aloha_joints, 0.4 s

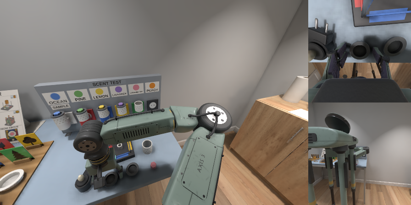R joints 59 107 -74 142 113 -86 85, 494 80 21, 0 0 -100, -1 -100 0, 72. Torso joints 545. Base. Camera 242 -28 499, 82 -27 -51, -31 -95 0
[1.033, 1.867, -1.289, 2.486, 1.972, -1.500, 1.491, 0.60, 0.545, 0.000, 0.000, 0.000]

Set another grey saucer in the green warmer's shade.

[1.034, 1.867, -1.288, 2.487, 1.972, -1.500, 1.491, 0.43, 0.545, 0.000, 0.000, 0.000]
